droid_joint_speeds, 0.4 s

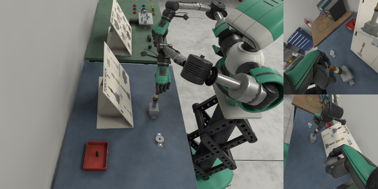R joints 77 96 -60 123 116 -66 -29, 375 -295 264, 1 1 -100, 58 81 1, 21, tips 15 29 124, 24 65 125, 6 64 125, -10 43 56, -22 42 51. L joints 113 0 -113 90 105 -105 170, 398 -4 164, 0 0 -100, -3 -100 0, 7, tips 18 -31 107, 18 -63 108, 6 -43 74, -10 -40 66, -22 -39 59. Torso joints 311. Base. Camera 570 862 973, -8 -72 -69, -100 3 8

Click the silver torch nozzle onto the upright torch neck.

[0.00, 0.00, 0.00, 0.00, 0.00, 0.00, 0.00, 0.94, 0.000, 0.000, 0.000, 0.000, 0.000, 0.000, 0.000, 0.000, 0.000, 0.000, 0.000, 0.000, 0.000, 0.000, 0.000, 0.00, 0.00, 0.00, 0.00, -0.01, 0.00, -0.02, 0.99, 0.000, -0.002, 0.000, 0.003, 0.017, 0.000, 0.000, 0.000, 0.000, 0.000, 0.000, 0.000, 0.000, 0.000, 0.000, 0.000, 0.000, 0.000, 0.000]
